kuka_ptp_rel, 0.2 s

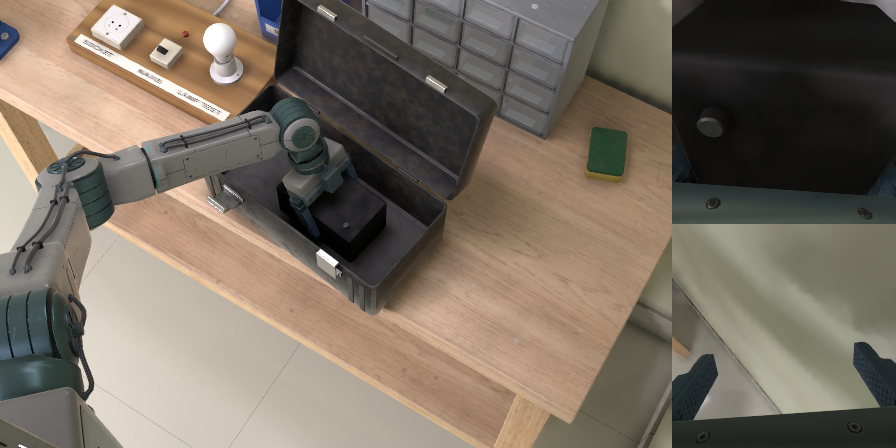R joints 26 100 144 -100 74 45, 432 -372 527, 68 -4 -73, 13 -98 17, 110. L joints 1 53 76 73 -74 -68, 487 594 47, 21 -28 -94, 80 60 0, 100. Torso joints 932. Camera 364 -210 1564, 7 45 -89, 98 -22 -3

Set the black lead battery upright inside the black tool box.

R: PTP_REL {A1 -6.01, A2 10.95, A3 -0.18, A4 1.09, A5 -12.12, A6 2.67}
L: PTP_REL {A1 1.18, A2 -1.20, A3 -1.79, A4 -0.91, A5 -0.57, A6 -1.19}
L: GRIP(109.9)
